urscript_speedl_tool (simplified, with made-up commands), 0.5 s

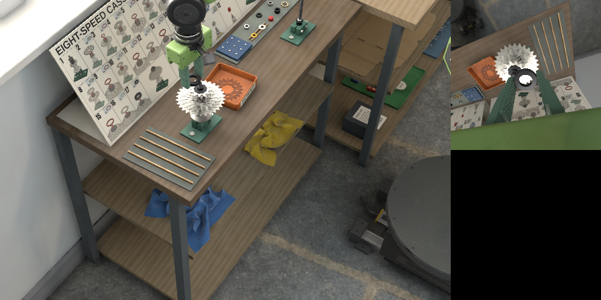R -70 1230 1216, 3 100 -3, -63 0 -78, 39. Base. Camera 1427, 1 78 63, 100 -1 0

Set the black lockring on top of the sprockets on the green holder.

speedl(in_tool([-0.001, -0.047, 0.081, 0.04, 0.00, -0.65]), a=5)
rq_move(174)
set_base([0.000, 0.000, 0.000])
